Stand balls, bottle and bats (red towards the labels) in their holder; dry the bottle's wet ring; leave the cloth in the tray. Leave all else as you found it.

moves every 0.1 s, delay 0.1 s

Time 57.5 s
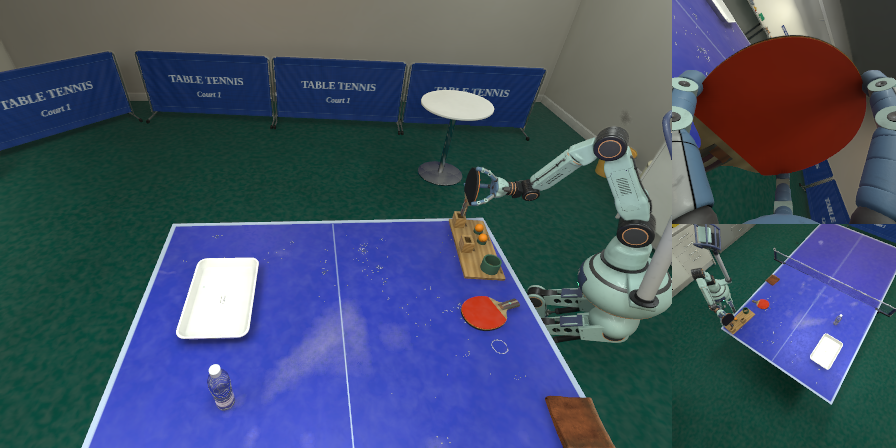C540 R657729591400497506506450586142t500414644i574542644m426541645e757659560

R500513505
R500511501
R500511500
R500510500
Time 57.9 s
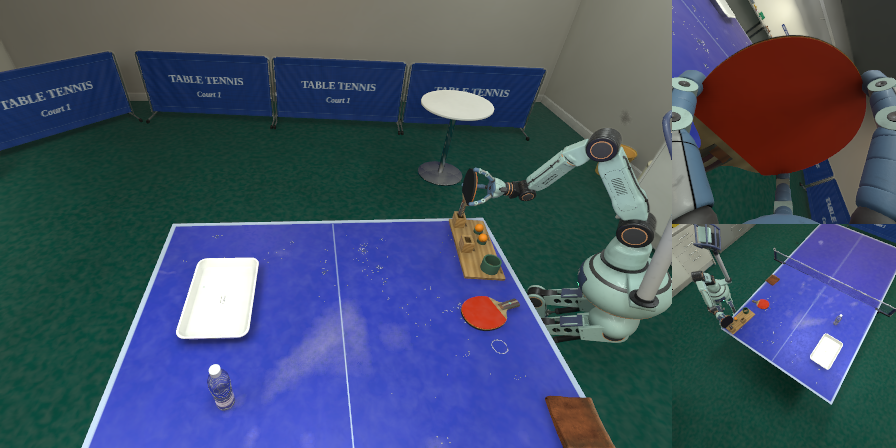C540 R657734597400497506506450586142t500414644i574542644m426541645e754662564

R500509500t499529507i483485506m524478507
R500507500
R500504500
hold
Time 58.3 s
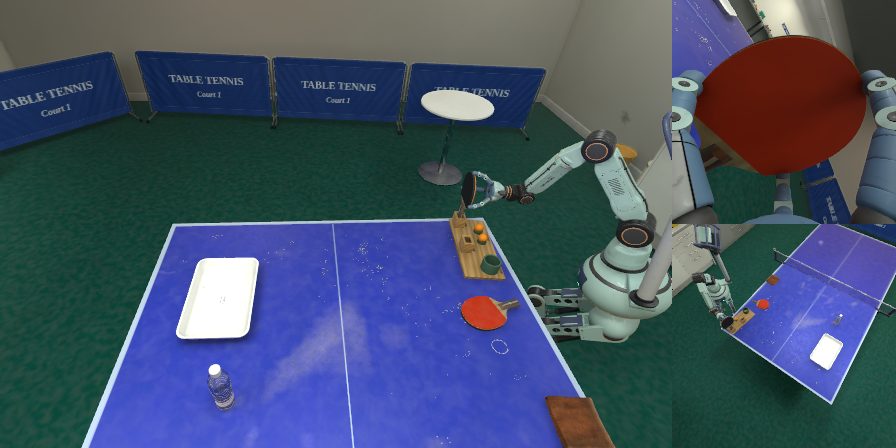C540 R657738597400497506506450586142t500414644i574542644m426541644e752665565

hold
R500507500
R500513500
R500517500
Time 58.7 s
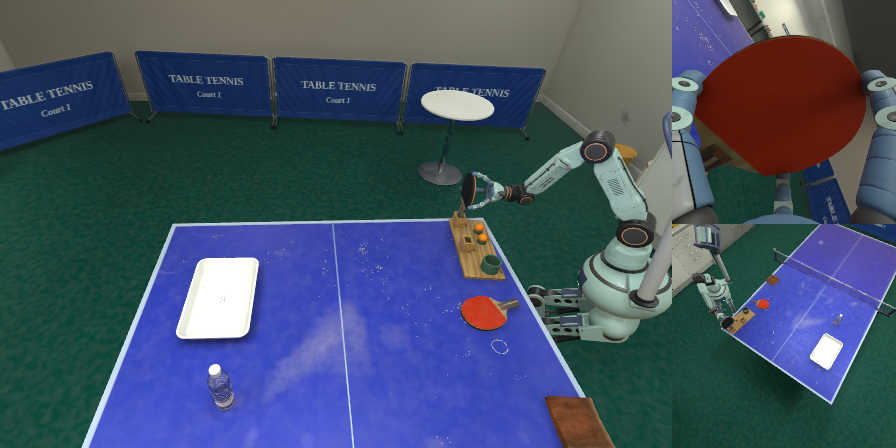C540 R657740597400497506506450586142t500414644i574542644m426541644e751666566

R500517500
R500516500
R500513500t499522506i488489505m519485506
R500508499t500507503i496496502m506495503
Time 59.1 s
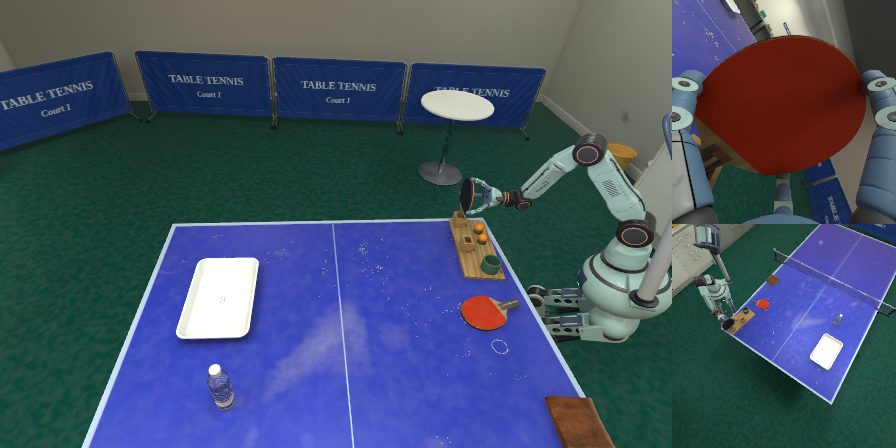C540 R657747597400497506506450586142t500414644i574542644m426541644e747671569

Rt500499500i501501500m499500500
Rt500497499i503501499m497501498
Rt500496498i504502498m496502497
Rt500490493i510506493m489507490
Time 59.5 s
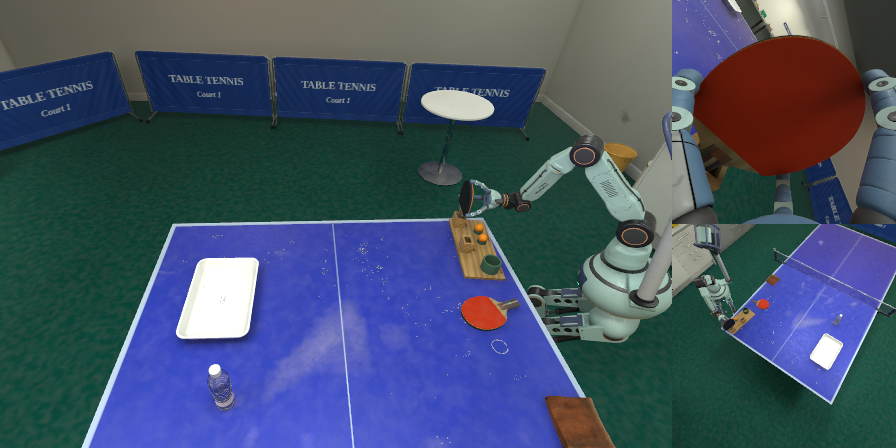C540 R657749597400497506506450586142t500411643i575543644m423542643e746672570

Ri508505494m488508490
Rt500496497i505504496m494505495
Rt500501501i501501499m502500502
Rt500503502i499500500
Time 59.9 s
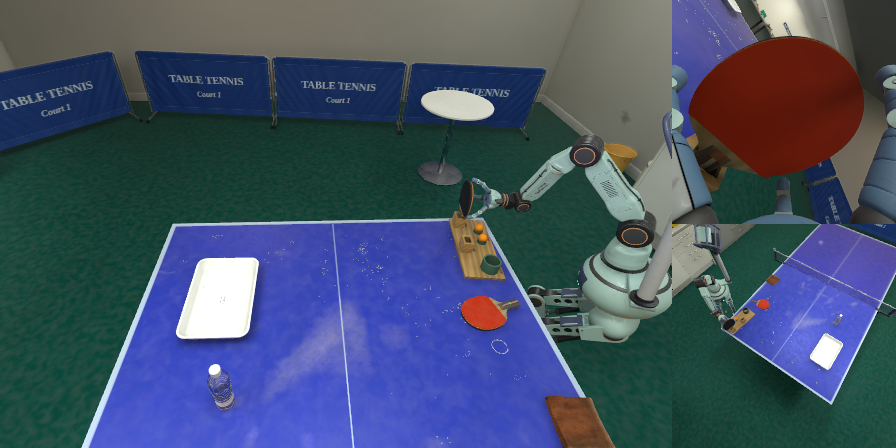C540 R657749597400497506506450586142t500402636i583548638m413549635e746672570

hold
hold
R508499500
R517498498t500497498i503502498m498502498
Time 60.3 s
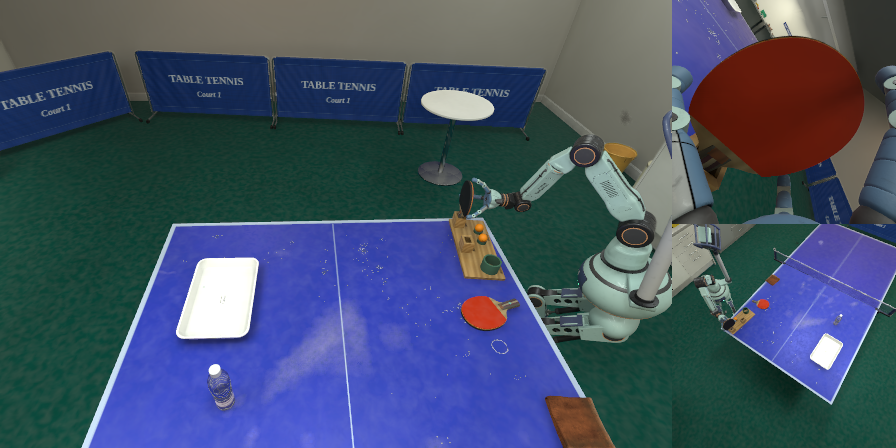C540 R657749597400497506506450586142t500405638i582547638m417547638e746672570

R521497492500499498500
R520495483500499495500i502501498
R511494469500498490500
R501493456500497486500
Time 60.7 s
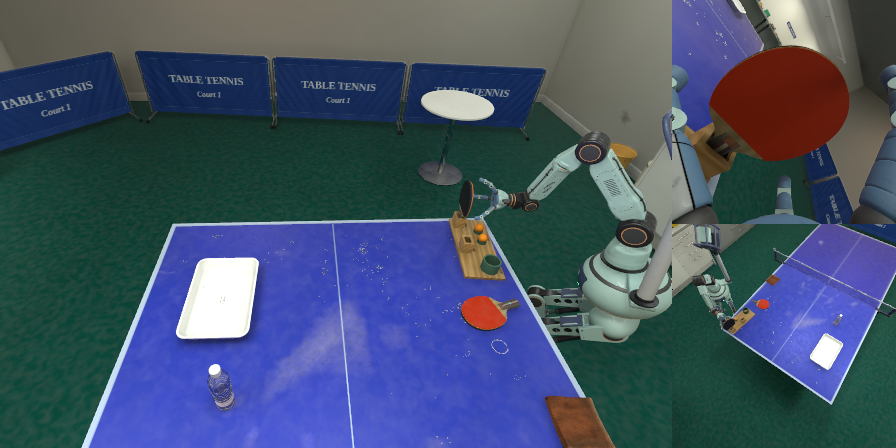C540 R665748593400501505504450586142t500402637i585549637m416549637e751667568

R495495450500497484500
R493497449501496484500
R492499449501495484500
R492501449500494485500
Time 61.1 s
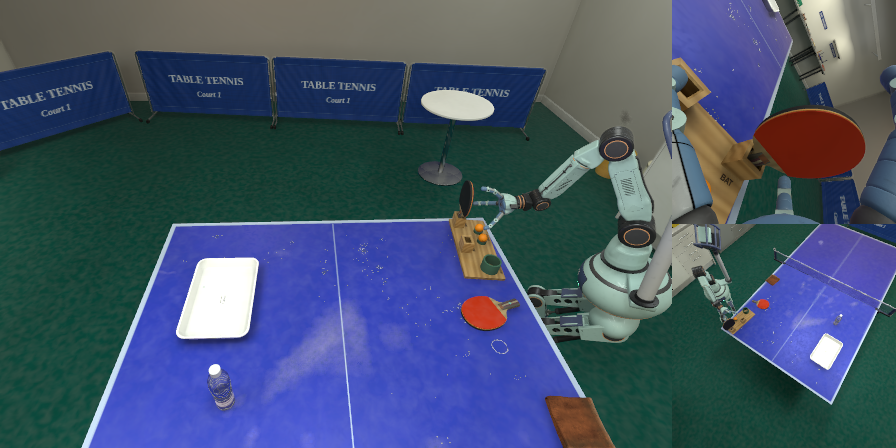C540 R665746573403522501489450586142t500402637i585549636m415549637e759655553

R492503449500494485500
R492504449501494485500
R492505450501494485500
R493506450501494485500
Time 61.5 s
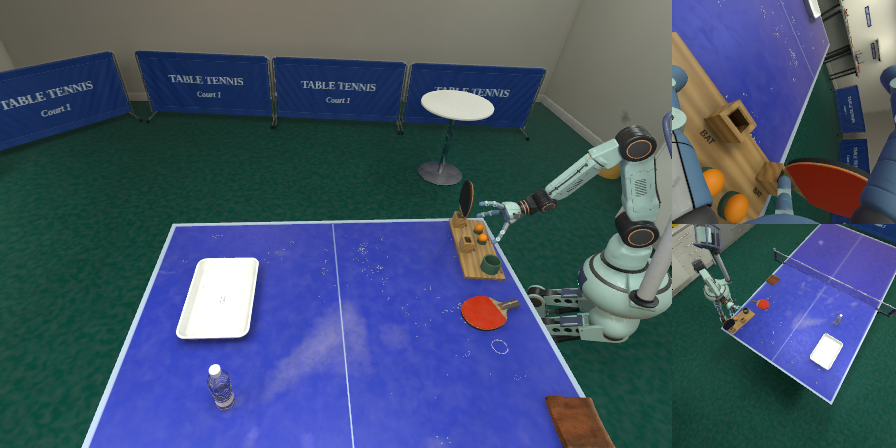C540 R662748550410543494472453584142t500402637i585549636m415549637e766649543

R494508450501494485500
R494509449501494484500
R494510448501494484500
R495510449502494485500
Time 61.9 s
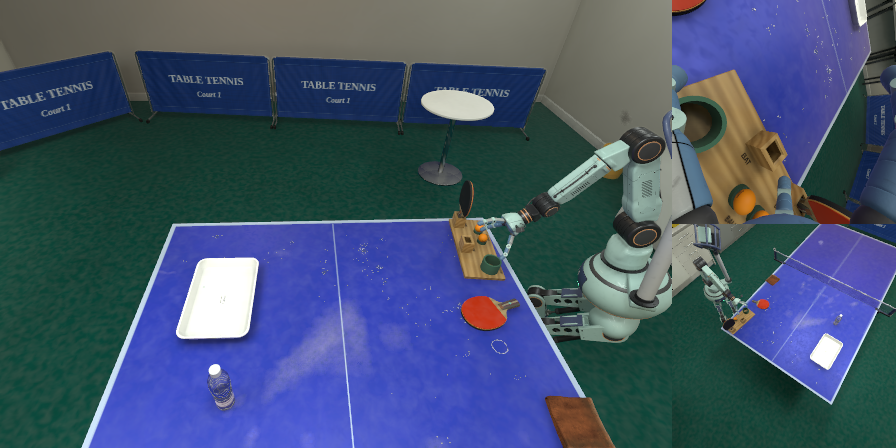C540 R660752528423563488455460580142t500402637i585549636m415549637e766649538

R495510450502495485500
R496511449502495484500
R496511448503495485500
R495510446503495485500
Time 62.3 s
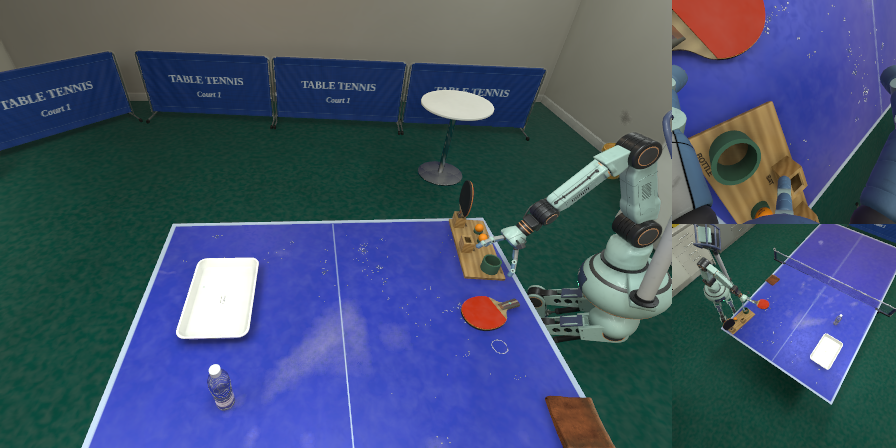C540 R658757507441579485441469574142t500402637i585549636m415549637e759651532

R494510447503496485500
R494509450503496486500
R495508455503497487500
R496506462502498490500
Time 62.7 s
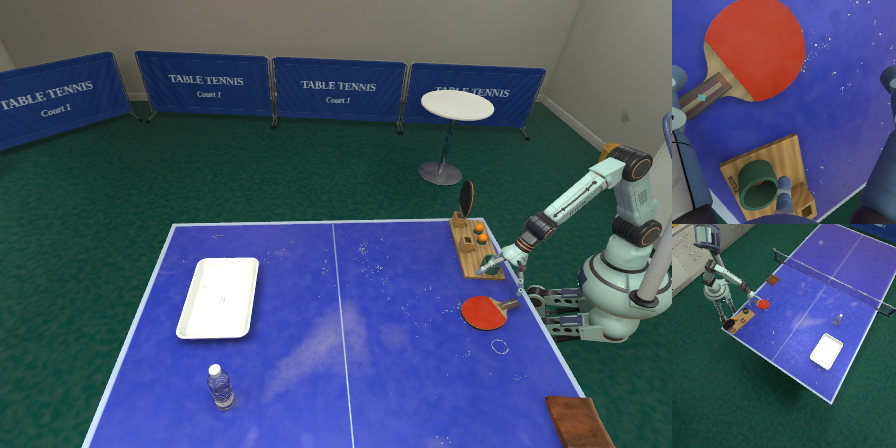C540 R656761484460591487430479569142t500402637i585549636m415549637e749659521

R497504473501498493500
R498502484501499496500
R499501492500500498500
R499500496
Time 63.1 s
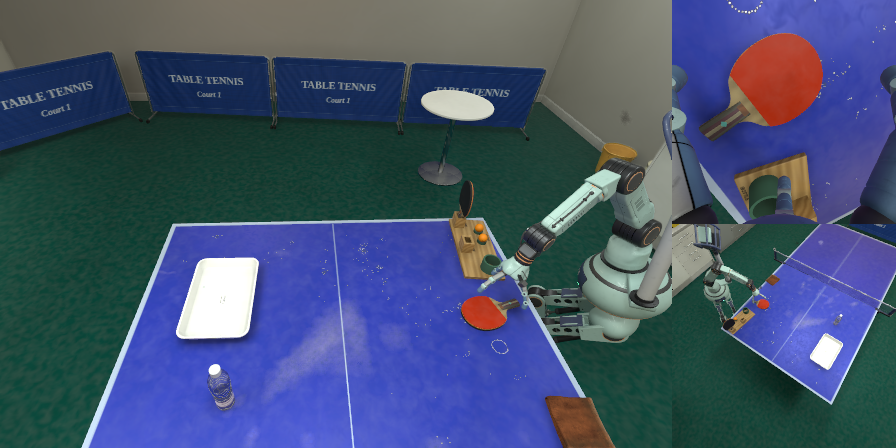C540 R655763471472595489427486567142t500402637i585549636m415549637e742665514

hold
hold
hold
R497506500501500497500
